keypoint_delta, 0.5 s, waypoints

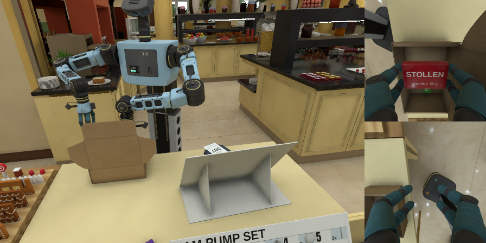R -514 515 1046, 0 100 0, -14 0 99, 47, tips 18 -32 131, 19 32 131, -19 31 131, -19 -31 131. L -260 563 891, -1 100 0, 13 0 -99, 79, tips 18 47 131, 19 -48 132, -19 -48 132, -19 48 132. Base. Camera 1491, -1 44 90, 100 3 0

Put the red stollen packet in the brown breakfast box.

R500500500499500504500500495t500500500i500500500m500500500r500500500 L501584498499500514503500485t500488500i500521500m500521500r500479500 B500500500
